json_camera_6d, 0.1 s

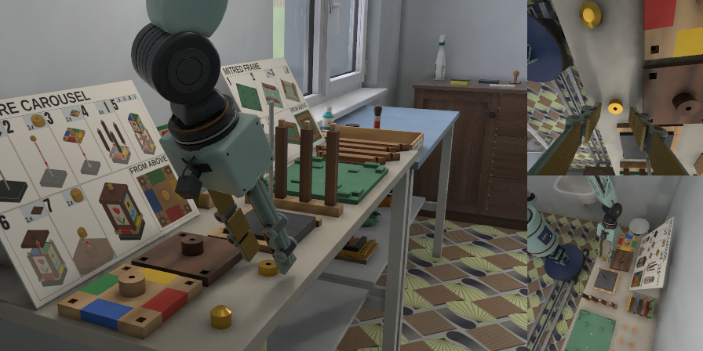R 3 115 856, 32 74 59, -76 -17 62, 60. Camera 384, 0 -96 -27
{"arm": {"position": [0.003, 0.115, 0.856], "rotation": [-0.563, 0.650, -0.511, -0.763, -0.172, 0.623], "gripper": 0.060}}

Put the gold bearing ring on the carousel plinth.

{"arm": {"position": [0.006, 0.122, 0.861], "rotation": [-0.563, 0.648, -0.512, -0.765, -0.174, 0.620], "gripper": 0.060}}
